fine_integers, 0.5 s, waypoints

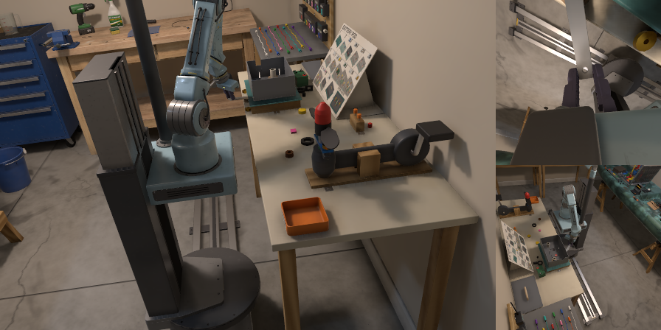R 192 477 874, 22 18 -96, 62 -78 0, 18. Base. Camera 214 -1201 1539, 1 85 -52, 99 -8 -11
19221,47723,87433,-28465,-9964,-4116,1832,0,0,0

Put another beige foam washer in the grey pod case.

18304,48800,87233,-28464,-9951,-4132,0,2,9,0
